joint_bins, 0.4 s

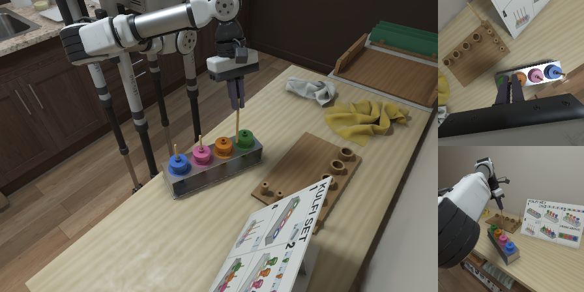R joints 88 106 -64 120 -78 95 60, 634 -170 1127, 27 -12 -95, -39 -92 0, 6. Torso joints 647. Base. Camera 970 -626 1553, -46 53 -71, 76 65 -2

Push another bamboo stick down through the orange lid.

150 123 143 152 138 131 135 0 128 128 128 128
